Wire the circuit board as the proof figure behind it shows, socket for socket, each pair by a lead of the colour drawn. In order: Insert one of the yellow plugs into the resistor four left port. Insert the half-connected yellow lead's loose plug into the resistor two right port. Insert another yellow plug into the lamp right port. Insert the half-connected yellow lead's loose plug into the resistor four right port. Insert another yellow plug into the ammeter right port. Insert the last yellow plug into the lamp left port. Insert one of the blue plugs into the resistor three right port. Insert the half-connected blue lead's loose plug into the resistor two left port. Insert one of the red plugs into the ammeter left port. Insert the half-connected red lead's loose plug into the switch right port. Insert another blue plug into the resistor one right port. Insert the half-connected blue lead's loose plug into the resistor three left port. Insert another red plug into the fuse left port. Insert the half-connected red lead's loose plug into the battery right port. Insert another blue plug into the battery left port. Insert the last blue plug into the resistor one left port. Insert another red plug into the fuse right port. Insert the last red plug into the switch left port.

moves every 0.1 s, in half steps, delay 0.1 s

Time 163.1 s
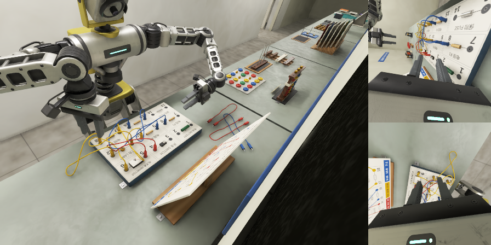C542 R444610350500600500402500521038e375569336 L514635426427536442525593527034e536589521

L563520522539450529500
L563522524541452530503
L563522526543454532500
L563522528543456532500
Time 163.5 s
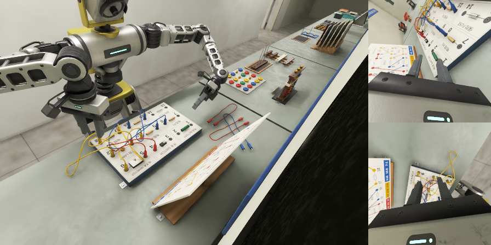C542 R444610350500600500402500521038e375569336 L528639431442541430489582557037e532588529

L563524530545456534500
L563526532545458536500e500490504
L561526534545462540500e504490496
L559526534544466542500e511494484
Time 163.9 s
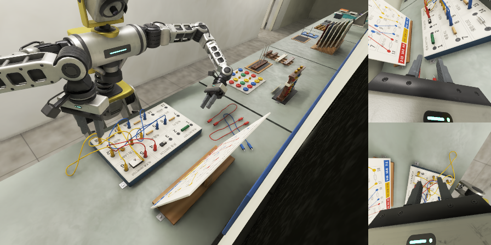C542 R444610350500600500402500521038e375569336 L541644438453552428451552570037e530587532

L555530532542468542500
L551532530538474541500
L539536521531480535500
L526536509523488527500e517522465
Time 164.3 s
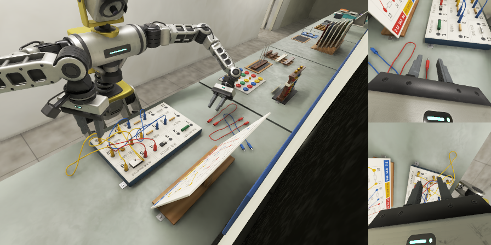C542 R444610350500600500402500521038e375568336 L553651445451557434426512566037e533586527

L510528502511494516500
L502518498504498506500
hold
hold
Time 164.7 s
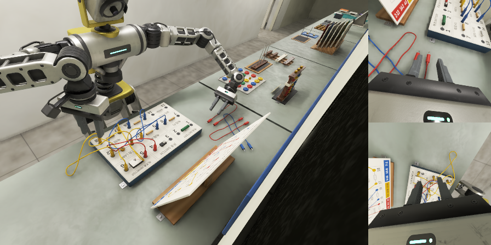C542 R444610350500600500402500521038e375569336 L555656445448557437423500564037e536590521

hold
L494516494500500500490
L489532486500502500484e500524492
L483544479e500536488
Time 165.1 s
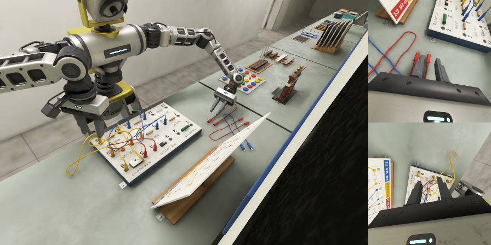C542 R444610350500600500402500521038e375569336 L554658444448557437423500564021e536590521

L483546479e498534490
L487534485e500524490
L492520492e498514496
hold
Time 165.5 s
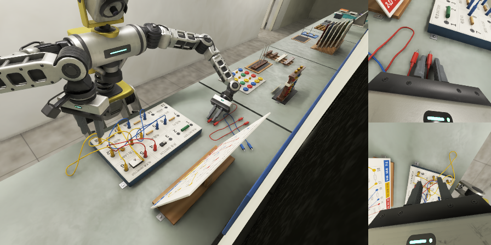C542 R444610350500600500402500521038e375569336 L551666440447557437423500564021e536597518

hold
hold
L500504498500500500479
hold
hold
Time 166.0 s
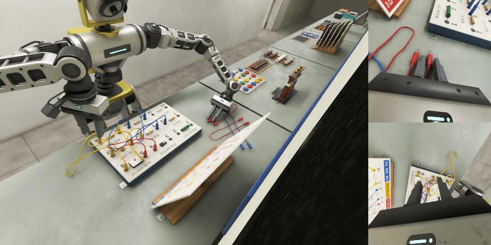C542 R444610350500600500402500521038e375568336 L551666440447557437423500564019e536598518

hold
hold
hold
L496478502502506496500
L492454504504518492500
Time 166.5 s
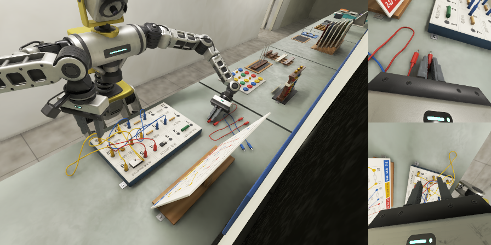C542 R444610350500600500402500521038e375568336 L551666440447557437424500565011e536598518

L482444505507538484500
L472454507507556478500
L470466509507566476500
L470476511505568474500
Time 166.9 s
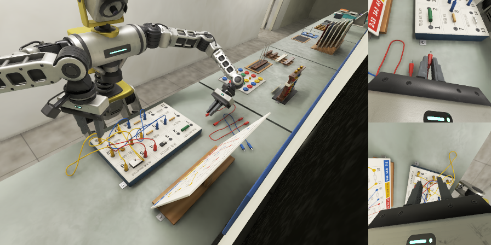C542 R444610350500600500402500521038e375568336 L547656442439567458448505585011e537593517

L470484511501566474500
L472488511499566476500e511484472
L474488511495566476500e509484478
L476488509493566476500e507486482
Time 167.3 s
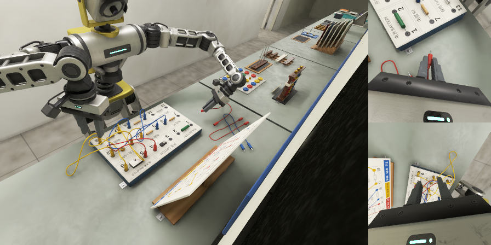C542 R444610350500600500402500521038e375568336 L540652444440579489496510599011e540590511

L476490509489566478500e504488488
L476490507487566479500e504486488
L476492505485566481500
L476492503485566483500
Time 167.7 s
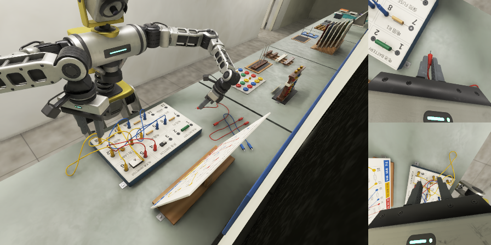C542 R444610350500600500402500521038e375568336 L535650446454588509546515588011e541587509

L476490503483566485500
L474490503480566487500
L474492503476566489500
L474492503476566491500
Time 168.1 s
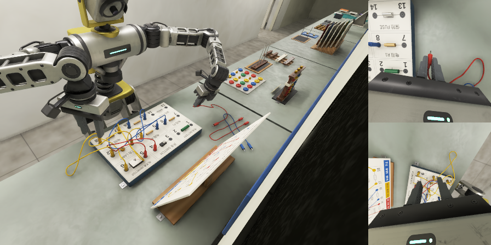C542 R444610350500600500402500521038e375568336 L530648446470594515583518553011e541586509

L472490503476566493500
L470490501476566495500e495490518
L470490499476566499500
L470490499476566501500
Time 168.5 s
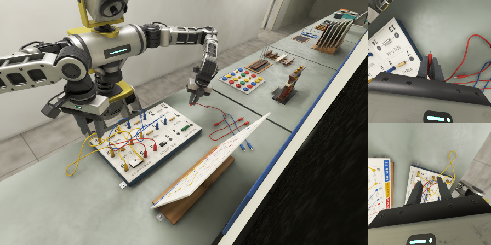C542 R444610350500600500402500521038e375569336 L524646447481598509598518503011e540585513

L468490501474566505500
L466492503474564507500
L464492503476564509500
L462490501478566511500
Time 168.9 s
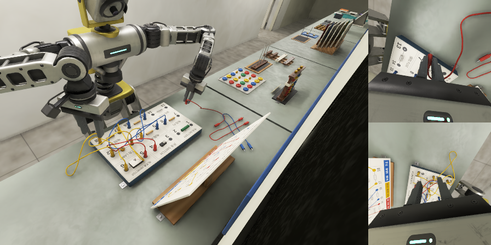C542 R444610350500600500402500521038e375569336 L517644447480598500587517454011e538585518

L462490503477566513500
L460492505477566515500
L460492507479566517500
L458492506481566519500e502498498
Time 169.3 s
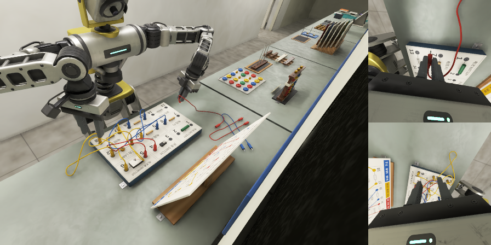C542 R444610350500600500402500521038e375569336 L508642448469595496553513416011e536586521

L458496508483566523500
L456498510483564525500
L456506512485562527500
L458516512489558526500
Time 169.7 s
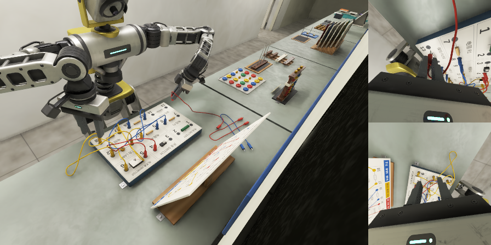C542 R444610350500600500402500521038e375569336 L499642450453588503506507400011e537587519

L470534509493542520500
L480544507496524512500
L492536504498510506500
L498520502
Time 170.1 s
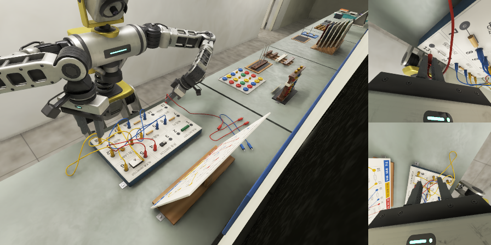C542 R444610350500600500402500521038e375569336 L493649452444582513479501402011e539592514

hold
L500502500
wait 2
L500502498
L502504496
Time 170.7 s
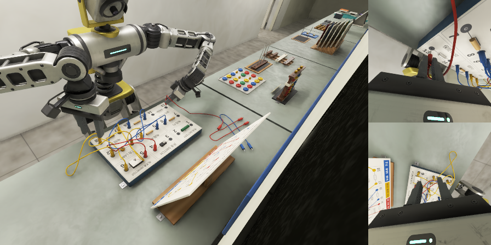C542 R444610350500600500402500521038e375569336 L493650451444582513478501402011e539593514

L502506498
L500508500
L500510500
L500510500
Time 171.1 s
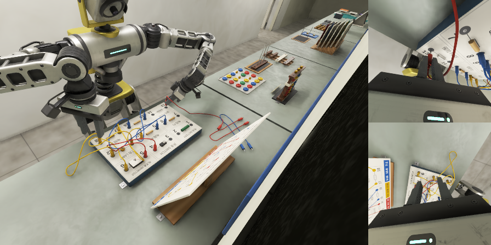C542 R444610350500600500402500521038e375569336 L493652451444582513478501402011e539593513

L500510500
L500512500
L500512500
L500514500
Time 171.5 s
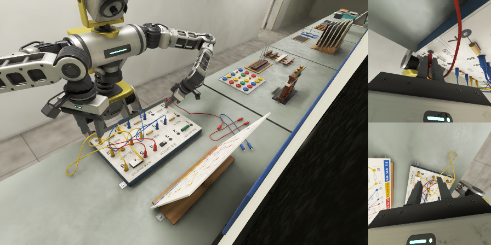C542 R444610350500600500402500521038e375569336 L493654451444581513478501402011e539594513

L500514500
L500516500498500498500
L500518500
L500518500e502496496
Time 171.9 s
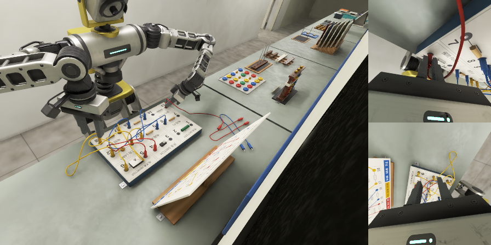C542 R444610350500600500402500521038e375569336 L493655451444582513478500402011e539595513

L500520498500500498500e502502494
L500526498e500510494
L502500500500500500500e500498500
L502498500498498498500
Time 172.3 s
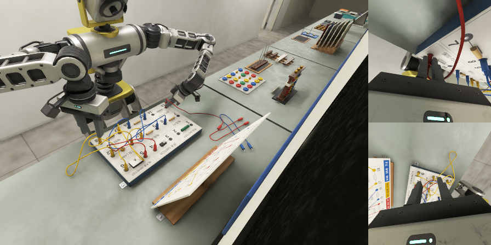C542 R444610350500600499402500521038e375569336 L493656451443581514478501403011e539595512

hold
hold
hold
hold
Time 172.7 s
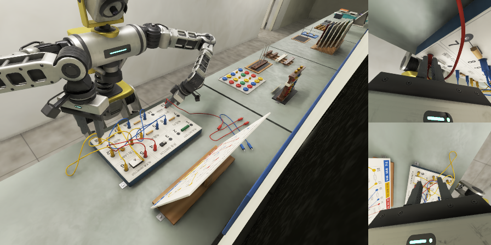C542 R444610350500600500402500521038e375569336 L493656451443581513478500402011e539594513

L502498498500500498514
hold
hold
hold
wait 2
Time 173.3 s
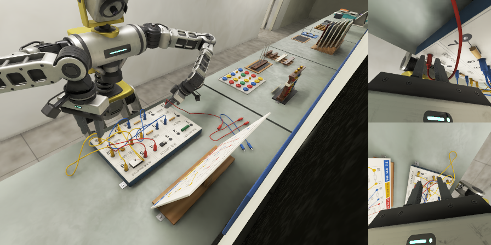C542 R444610350500600500402500521038e375568336 L493656451444582513478500402025e539594513

L508480498
L522456495500502498500
L538432491496506492500
L548422490495510484500
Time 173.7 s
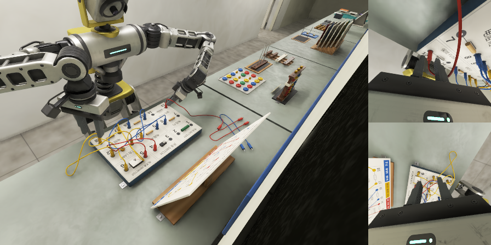C542 R444610350500600500402500521038e375568336 L496649450445583513477500403025e539592513

L556438490489518474500
L564464492485526465500
L568482493483530461500
L570488491482530459503
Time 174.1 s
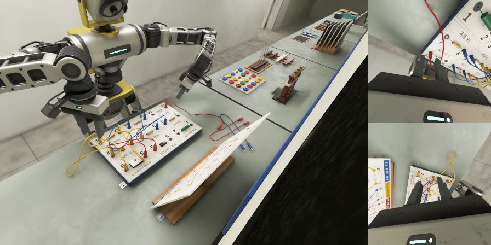C542 R444610350500600500402500521038e375568336 L509638448466593512463498407025e539586513

L570492489477532461500
L572494489475532463500
L575494487475530465500
L577494487473530465505
